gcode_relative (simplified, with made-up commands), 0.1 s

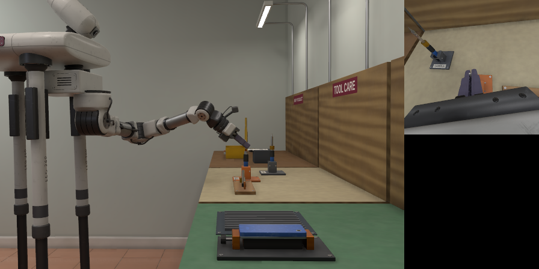R 780 279 146, 73 27 -63, 35 -94 1, 3. Camera 868 -1431 255, -16 99 -4, 99 16 -1

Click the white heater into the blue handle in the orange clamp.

G91 G1 X0.1 Y0.1 Z2.9 A0.0 B0.0 C0.0 S0.0
